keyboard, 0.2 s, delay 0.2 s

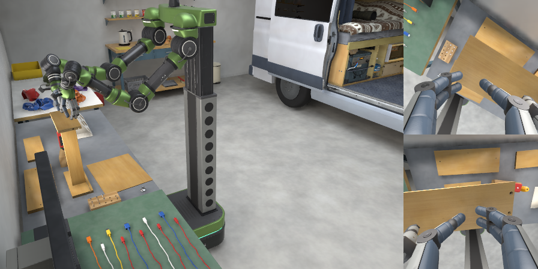R -741 601 1584, -3 100 4, -50 -5 86, 18, tips 0 -18 145, 12 17 147, -12 17 146. L -655 599 1485, 0 100 -8, -82 5 56, 30, tips 0 25 146, 12 -23 147, -12 -23 147. Base. Camera 1045, 0 43 90, 100 1 0

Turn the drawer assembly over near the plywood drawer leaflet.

L> d17 f23 w25 k7 e3 j10 z10
